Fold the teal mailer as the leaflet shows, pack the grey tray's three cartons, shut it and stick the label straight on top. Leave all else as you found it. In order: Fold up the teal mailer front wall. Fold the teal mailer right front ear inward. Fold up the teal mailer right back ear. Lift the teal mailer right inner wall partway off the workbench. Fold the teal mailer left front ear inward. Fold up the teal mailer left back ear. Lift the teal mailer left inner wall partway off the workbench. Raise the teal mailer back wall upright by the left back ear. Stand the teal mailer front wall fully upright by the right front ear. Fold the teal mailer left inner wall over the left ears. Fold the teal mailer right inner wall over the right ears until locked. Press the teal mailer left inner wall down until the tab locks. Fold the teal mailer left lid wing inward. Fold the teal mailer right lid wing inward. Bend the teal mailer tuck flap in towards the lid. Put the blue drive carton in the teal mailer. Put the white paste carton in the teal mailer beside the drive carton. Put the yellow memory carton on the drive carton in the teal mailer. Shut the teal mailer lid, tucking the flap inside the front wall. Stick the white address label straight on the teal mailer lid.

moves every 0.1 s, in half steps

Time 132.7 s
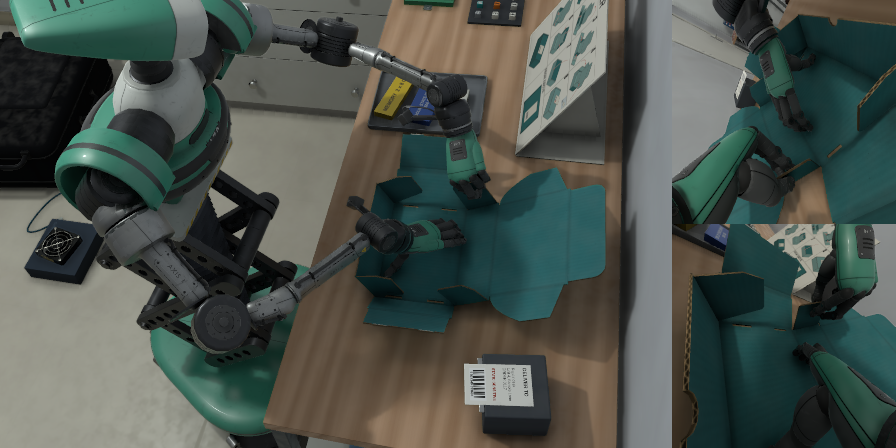C552 R510824471503600501583497556096t515463605i522629607m504630608r488630605l470624585e421771406 L538804497541591502518490598000t514464624i524450626m505450624r491460559l479460553e470768581

R496518499495500503500t500502503 L464500505502500506500r500499498l500499498
R496518499490500501500 L467506507
R495518497487500497500m499497503 L469510506502500506500
R495518497485500498500 L470512506502500506500t504489497i498506498r499499499l500499499
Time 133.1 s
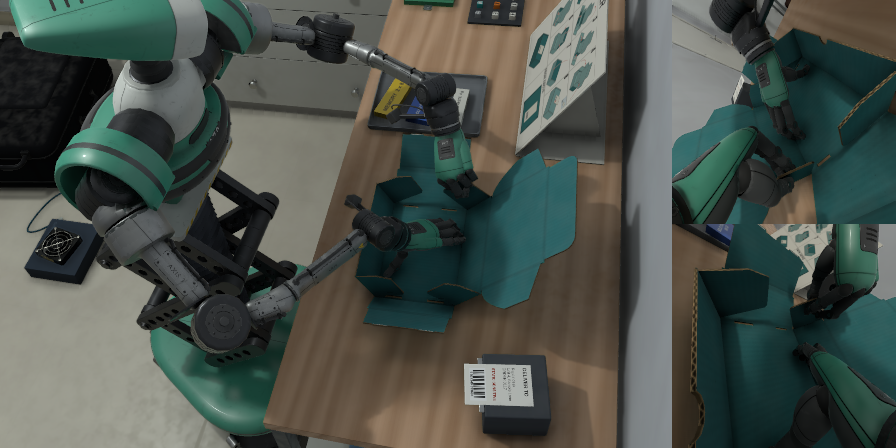C552 R509824471506600495583498556096t515463606i522629607m504631608r488630605l470624585e421771407 L532804499540592503518490598000t512464624i523451625m505450624r491459557l479459551e468769584

R497516497484500496500t500502502 L470516506502500506500
R497516495486502495500 L470518506502500506500
R497516495491502498500 L478516504i499506498m500501500r500498499
Ri499500500
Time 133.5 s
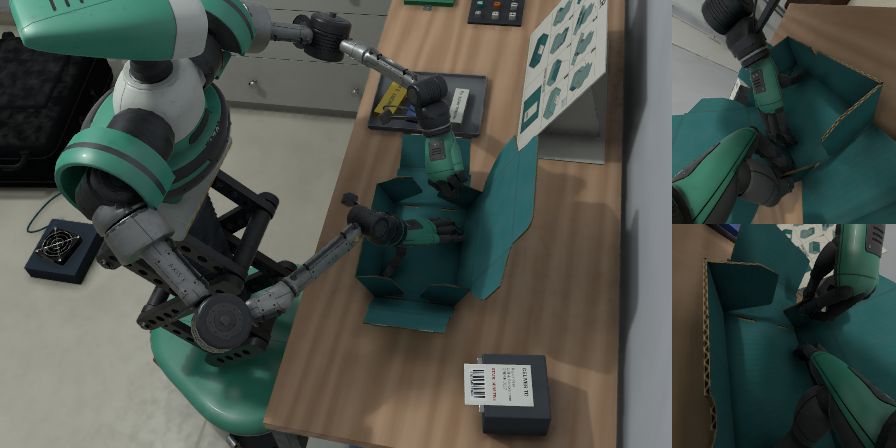C552 R509824471510599488583498556096t514463606i522630607m504631608r488630605l470624585e421771407 L528806500538592503518490598000t512465624i523451625m505450624r490458556l478458551e466769587

Rm499495503 L496508499
Rt501502501
Lt506489496
R495514495494500500500 L488514501501500504500
